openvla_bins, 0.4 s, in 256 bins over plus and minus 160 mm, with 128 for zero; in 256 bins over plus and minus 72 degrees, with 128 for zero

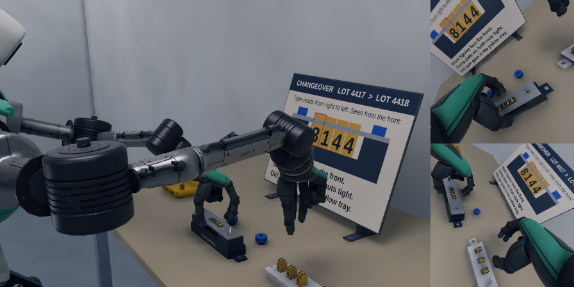R 144 142 936, 4 96 28, 36 -27 89, 39, tips 15 20 124, 24 74 125, 6 74 125, -10 40 66, -21 39 60. L 2 164 1118, 4 96 26, -87 16 -47, 51, tips 15 -14 124, 23 -80 126, 6 -79 125, -10 -40 66, -21 -39 59. Base. Camera 511, -4 -96 -27

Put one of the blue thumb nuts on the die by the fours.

127 128 129 128 128 128 106 128 128 128 128 128 128 128 128 128 128 128 128 128 128 128 120 93 128 128 128 128 135 128 128 128 128 128 128 128 128 128 128 128 128 128 128 128 128 128 128
